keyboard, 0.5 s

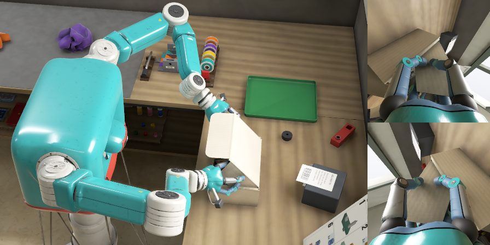R 149 1335 1142, 85 35 38, -52 53 67, 32, tips 0 -23 123, 23 0 123, 0 22 123, -22 0 123. L 163 1342 1349, 69 57 -44, 71 -41 57, 4, tips 0 11 123, 14 0 121, 0 -6 122, -6 0 123. Base. Camera 1454, -1 69 72, 100 1 0

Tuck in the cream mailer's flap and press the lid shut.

R> a25 r4 s1 q1 ring -2 0 0 L> x4 thumb 0 1 1 index 0 0 1
